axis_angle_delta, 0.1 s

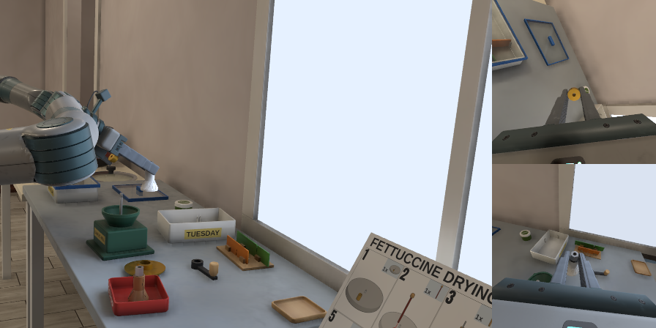R 677 -18 238, 81 22 -54, 26 -97 0, 23. L 632 397 186, 75 21 -62, 66 -19 73, 29. Base. Camera 437 -1352 514, 34 92 -18, 94 -33 7

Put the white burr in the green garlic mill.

right position: -3.8 5.3 -0.2; rotation: 0.06 0.89 0.45 0.1; gripper: 0.0
left position: 0.0 0.0 0.0; rotation: 0.05 -0.82 -0.57 0.1; gripper: 0.0
base: 0.0 0.0 0.0
